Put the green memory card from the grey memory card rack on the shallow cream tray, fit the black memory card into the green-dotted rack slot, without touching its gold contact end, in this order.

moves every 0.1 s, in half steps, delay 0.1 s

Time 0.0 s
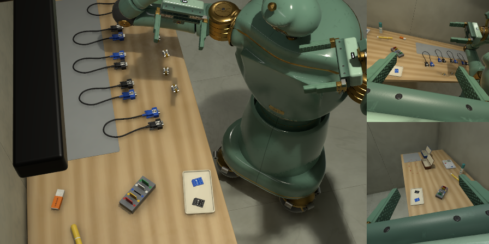C554 R494723475491530405403478502110e452757549 L569714445405529507504488599110e643751398

hold
R500506500 L500506500e510504499
R498522496e499512518 L498522496e522512499
R496540494502500500500e496524526 L498538494502500500500e526524494
R498550496e495534520 L498550496e521534491
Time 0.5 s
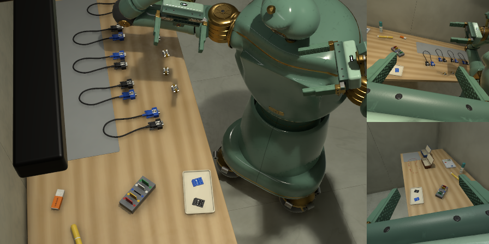C554 R494726474491530405403478502110e452758550 L568717445405530507504488599110e645752397

R500552500e493540513 L500552500e517534491
R502546504e494540506 L502546504e513530491
R504534506e492532497 L504534506e507522491
R507516508498500500500 L505516508498500500500e508506497
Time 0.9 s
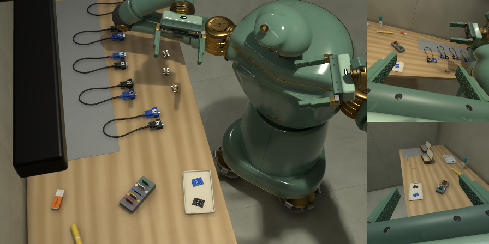C554 R493737474491530405402478502110e451766553 L568728444405530507504488599110e649759395

R504502506 L505504508e510498501
L505496508e508496503
Le500504498
hold
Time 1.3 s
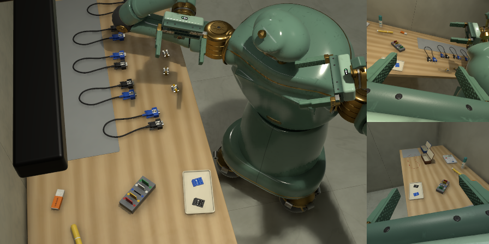C554 R494738475491529405403478503110e450768553 L569729446405530507503488599110e651759395

R500500500500500500460
R493510486504504498460
R481528459509512491460
R470548436515520485462
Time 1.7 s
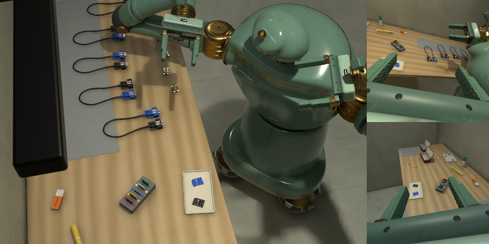C554 R494739474490530405402479503074e450768552 L569729445405530507504488599110e650760395

R467562424517526483500
R464568418517530483500
R462570414517532483500
R462570414515532485500
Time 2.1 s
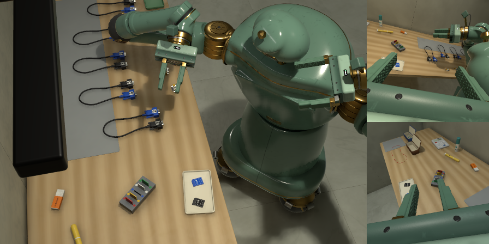C554 R486753457477545413403490520036e448767541 L569729445405530507503488599110e650760395

R462568414515532485500
R464568418515532485500
R465568420513532487500e508494437
R467570426511528489500e511484451
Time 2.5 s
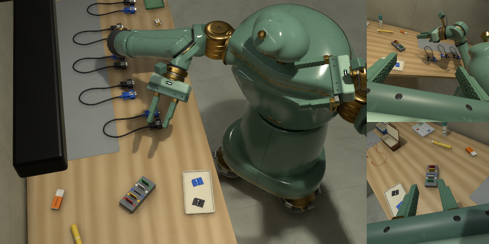C554 R478768439465557426409497541036e449767525 L569729445405530507503488599110e650760395

R470572436507524491500e512480463
R476574445506520494500e508486471
R479574453504516496500e508490473
R483562463504512496500e507494478
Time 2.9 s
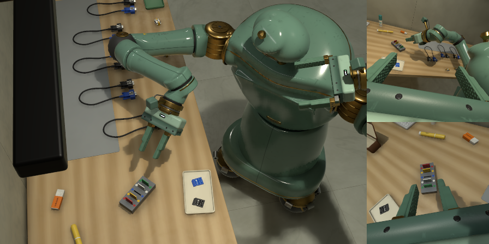C554 R472783426457564436417499555036e451764516 L569729445405530507503488599110e650760395

R488548473502510496500e507496480
R493528484502506498500e505498486
R498512494e502496496
Re500498500
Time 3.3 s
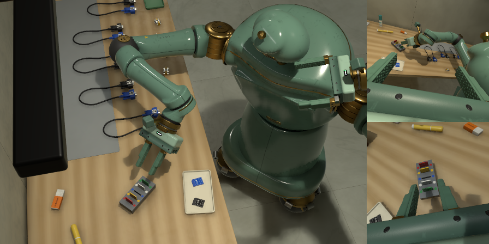C554 R469792421455566440420500560036e452763512 L569729445405530507503488599110e650760395

hold
hold
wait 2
R500496502
hold
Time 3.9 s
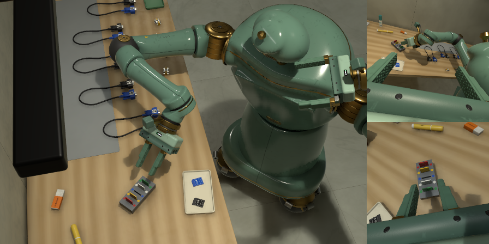C554 R469793421455566440420500560036e452763512 L569729445405530507504488599110e650760395

hold
hold
R500506494
R497516486
R497528480e503506488
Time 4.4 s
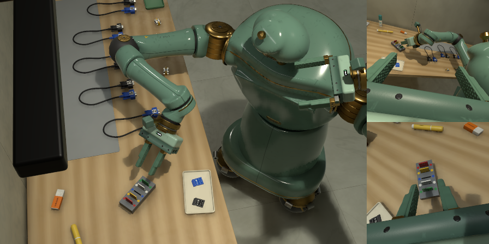C554 R469792421455566440420500560036e452763512 L569729445405530507504488599110e650760395

R497534482498500500500e503504490
R499532490e502506494
R500526498
R500516500
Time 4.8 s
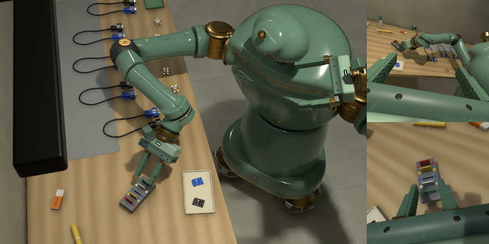C554 R468800417455565440420500560036e453765510 L569729445405530507503488599110e650760395

R500510500
hold
hold
R500498502500500500497
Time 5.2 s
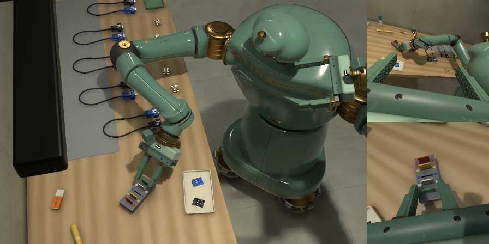C554 R468802417455565439420500560036e453766510 L569729445405530507503488599110e650760395

hold
R500498502500500500497
hold
R502498502500500500497
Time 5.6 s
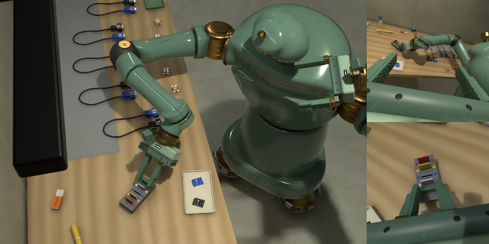C554 R468802417455565439420500560030e452766510 L569729445405530507504488599110e650760395

hold
R502498500500500500497
R500498500
R500498502500500500497
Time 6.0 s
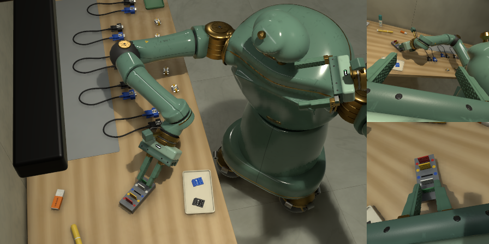C554 R468802417455565439420500560024e453766510 L569729445405530507504488599110e650760395

hold
hold
hold
R500494500
R500486500
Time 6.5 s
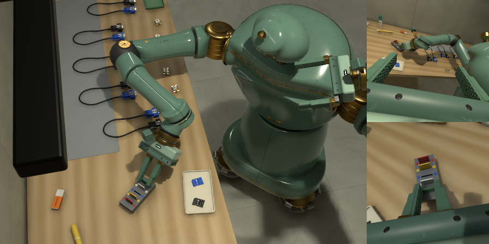C554 R468802417455565439420500560023e453766510 L569729445405530507504488599110e650760395

R502472502
R502458502502498502500
R506450502511488507500
R512454499521478515500
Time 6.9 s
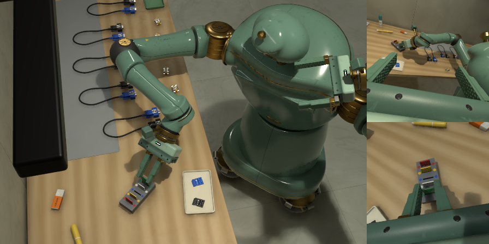C554 R468797417455566440420499560023e453763510 L569729445405530507504488599110e650760395

R522470499532468522500
R532486498540462525500
R538498499542458525500
R540500499542456525500
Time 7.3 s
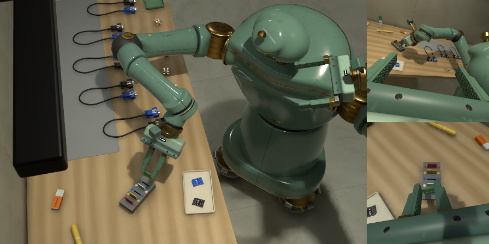C554 R471791417457571444412481543023e456755507 L569729445405530507503488599110e650760395

R538502499540454523500
R540502497540454521500
R540502497537452520500
R540502499537452518500
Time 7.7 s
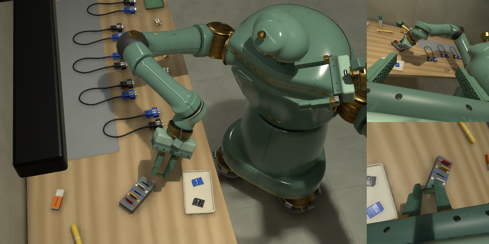C554 R480791416461580454410456499023e461748501 L569729445405530507503488599110e650760395

R538502501537450518500
R538502499537448518500
R538502499537448514500
R540502499535448512500
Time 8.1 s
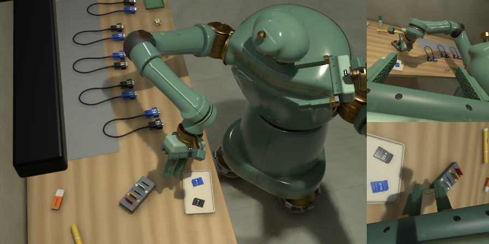C554 R488792415465587464425451455023e467743495 L569729445405530507503488599110e650760395

R538502501535446510500
R538504501535446510500
R538510501533444508500
R540516499532444506500
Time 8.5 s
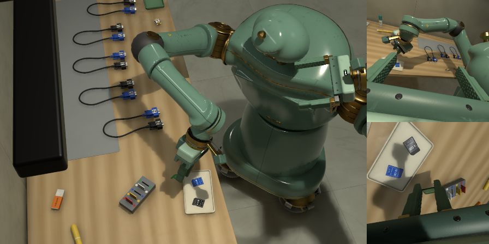C554 R496793415471592475453463420023e474739490 L569729445405530507503488599110e650760395

R540524499532444504500
R540526499530444502500
R538526501528442500500
R534524502526446500500
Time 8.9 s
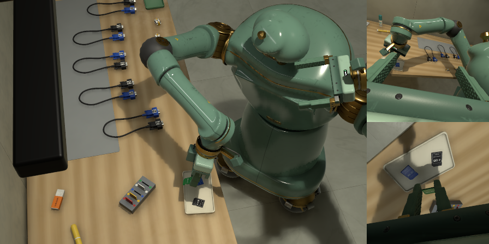C554 R504798415476596486491483402023e480739484 L569729445405530507503488599110e650760395

R528520502522456499500
R520514501514470499500
R510506501506486500500
R502500502502496500500
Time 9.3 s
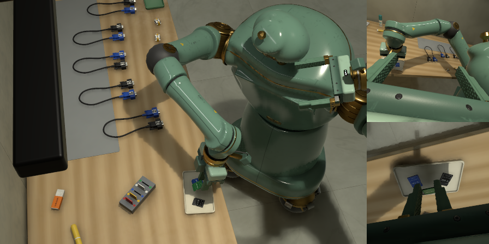C554 R510802415480598494523499403023e484740479 L569729445405530507503488599110e650760395

R500498502
hold
R500500500
R500510500
